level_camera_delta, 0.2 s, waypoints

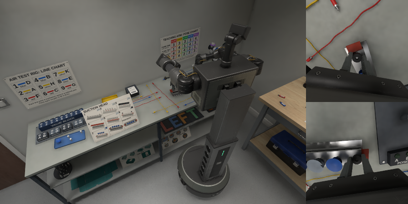R 381 1173 1483, 0 100 0, 91 0 42, 27. L 135 1173 1413, 0 100 0, 30 0 95, 27. Base. Camera 1248, -5 69 72, 100 7 0

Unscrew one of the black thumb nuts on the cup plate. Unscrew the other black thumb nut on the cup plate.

R500500500500442500495 L500500500500441500495 B500500500
